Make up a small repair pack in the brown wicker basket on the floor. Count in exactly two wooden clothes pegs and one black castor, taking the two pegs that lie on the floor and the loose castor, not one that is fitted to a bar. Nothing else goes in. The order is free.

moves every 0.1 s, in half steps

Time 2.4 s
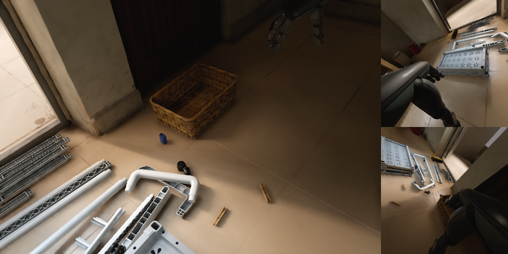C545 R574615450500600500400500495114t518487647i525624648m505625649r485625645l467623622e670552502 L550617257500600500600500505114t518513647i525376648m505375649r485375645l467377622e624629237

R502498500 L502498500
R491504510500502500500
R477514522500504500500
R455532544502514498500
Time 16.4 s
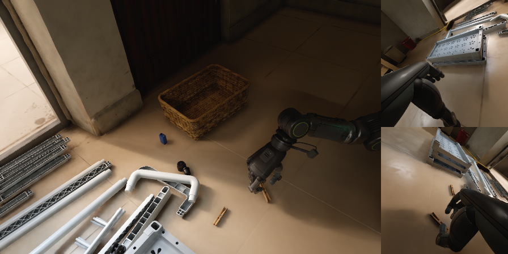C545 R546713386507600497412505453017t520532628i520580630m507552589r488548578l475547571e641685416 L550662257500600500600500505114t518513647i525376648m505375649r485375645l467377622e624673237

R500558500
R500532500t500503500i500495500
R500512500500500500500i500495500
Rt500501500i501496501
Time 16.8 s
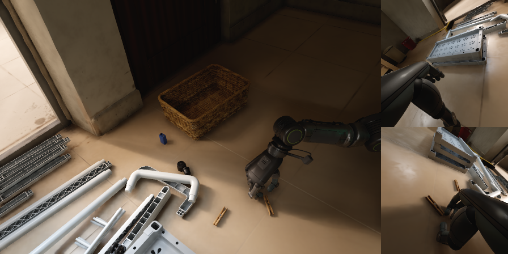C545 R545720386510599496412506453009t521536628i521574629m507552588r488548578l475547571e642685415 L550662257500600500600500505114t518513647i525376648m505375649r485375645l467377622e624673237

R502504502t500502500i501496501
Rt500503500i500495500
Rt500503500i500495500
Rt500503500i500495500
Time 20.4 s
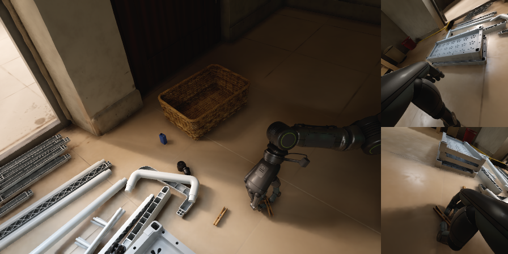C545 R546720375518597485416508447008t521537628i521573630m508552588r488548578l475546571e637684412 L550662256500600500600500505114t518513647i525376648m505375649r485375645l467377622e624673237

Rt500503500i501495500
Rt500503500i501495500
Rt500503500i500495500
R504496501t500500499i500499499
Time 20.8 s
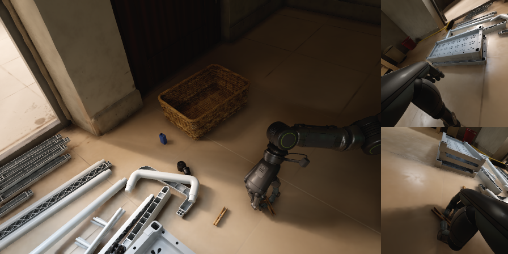C545 R546720375518597485415508447003t521539628i522569630m508552588r488548578l475546571e637684412 L550662257500600500600500505114t518513647i525376648m505375649r485375645l467377622e624673237

R504488501t500502498i500497498m500500497r500500498l500501498
R502468502t501505497i501495497m500500496r500500496l501500497
R500438500t501503498i501497498m500500496l501501497
R498422500t500503500i500498500m500500496r500500497l501501497
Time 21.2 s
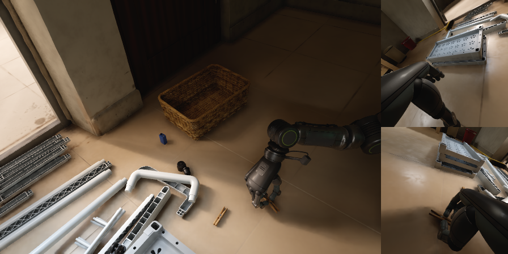C545 R546716375519597485415508447001t521540626i522567629m508552585r488548575l475547568e636684413 L550662257500600500600500505114t518513647i525376648m505375649r485375645l467377622e624673237

R500422500t500502501m500500496r500500497l501501497
R500440500t500502500m500500496r500500497l500500497
R500464500t501503499i501497498m500500496r500501497l500500497
Rt500502499i500498499m500501498l500501498
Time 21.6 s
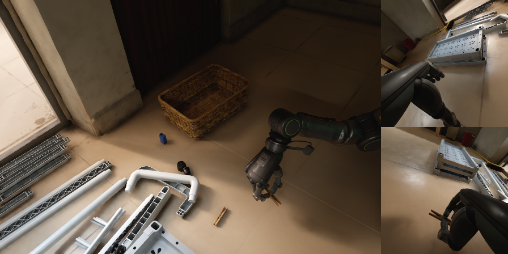C545 R546706375518597485415508447001t521540628i522567630m508552579r489548571l475547564e633682414 L550662257500600500600500505114t518513647i525376648m505375649r485375645l467377622e624673237

Rt500503500i500497499r499502499
Rt500503499
Rm500500501l500500501
R498496502
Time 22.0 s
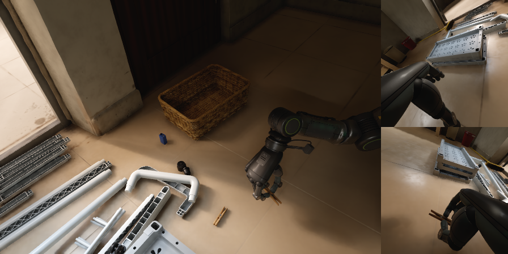C545 R546705375519597485415508447001t520541628i522567630m508553579r488550570l474548564e632682415 L550662257500600500600500505114t518513647i525376648m505375649r485375645l467377622e624673237

R495488519500502500500
R489478540500504500500
R480464572502510500500
R472452600502518500500
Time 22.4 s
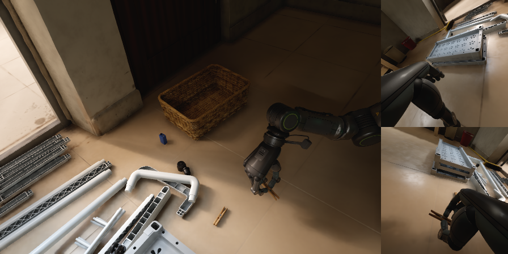C545 R545703380519597485414508449001t520541628i522567630m508553579r488550570l474548564e631680420 L550662257500600500600500505114t518513647i525376648m505375649r485375645l467377622e624673237

R469444617502528500500
R467440627502536500500
R467438627502542500500
R465436630502544500500
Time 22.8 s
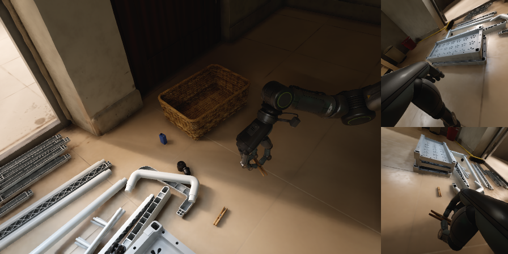C545 R539694399516597483407509465001t520541628i522567630m508553579r488550570l474548564e629673438 L550662257500600500600500505114t518513647i525376648m505375649r485375645l467377622e624673237

R465436628504546501500
R465438630504546501500
R465442630504546501500
R465448632504546499500i501496498
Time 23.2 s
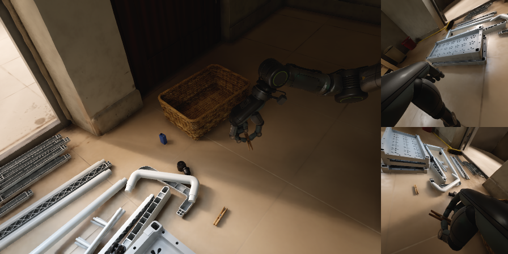C545 R533684420512597481401510489001t520541628i522567630m508553579r488550570l474548564e628662454 L550662257500600500600500505114t518513647i525376648m505375649r485375645l467377622e624673237

R464454634504546499500t501502500
R464462636504546499500t501503499l501500500
R462472638504546501500
R462480638504546501500
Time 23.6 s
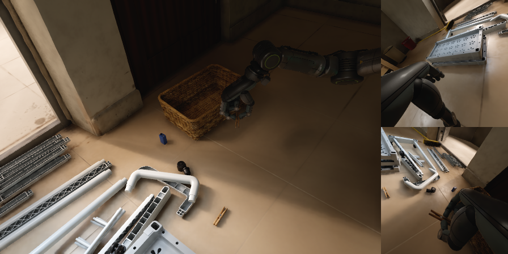C545 R527678441507598480402510514001t521541628i522567630m508553579r488550570l474548564e627652466 L550662257500600500600500505114t518513647i525376648m505375649r485375645l467377622e624673237

R463488640504546501500m500500499l500500499
R463492640504546501500t501504498i501495497m500500498r500500498
R463496640504546501500t501505498m500501497r500501497l500501498
R462500638506546501500i501494497m500501497l500501498
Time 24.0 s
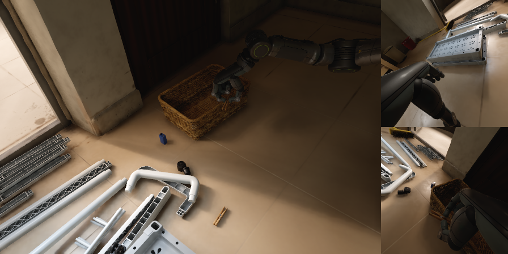C545 R521677463502598480408510539001t521541628i522567630m508553577r488550569l474549563e626644472 L550662257500600500600500505114t518513647i525376648m505375649r485375645l467377622e624673237

R462510638506546501500t501506498r500501498
R464522634506546501500l501500499
R467544627506546501500m500500499
R469564617506546501500
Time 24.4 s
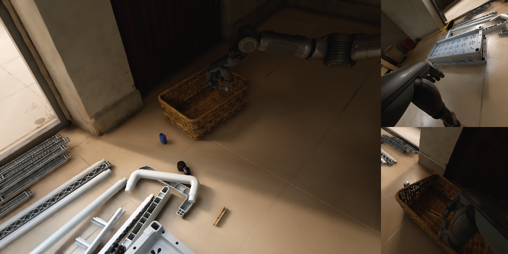C545 R514680485498598482421509561001t521541628i522567630m508554575r488551567l474549561e621639472 L550662257500600500600500505114t518513647i525376648m505375649r485375645l467377622e624673237

R473590602506546501500
R476608587506544501500
R481614568504536501500
R483612558504528501500
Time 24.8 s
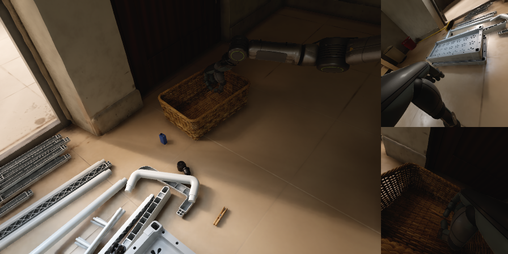C545 R510695501493598484438509578001t521541628i522567630m508554575r488551567l474549561e613640466 L550662257500600500600500505114t518513647i525376648m505375649r485375645l467377622e624673237

R489608542504520499500
R492606528
R496592513504506499500
R498568502
